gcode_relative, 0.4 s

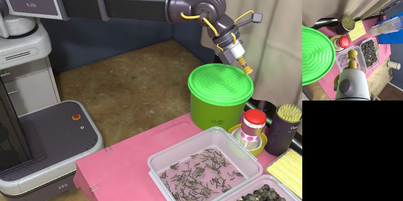R 507 -812 274, 33 -58 -75, -11 -81 58, 40. Camera -32 -1232 730, 38 65 -66, 86 -50 0

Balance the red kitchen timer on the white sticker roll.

M2
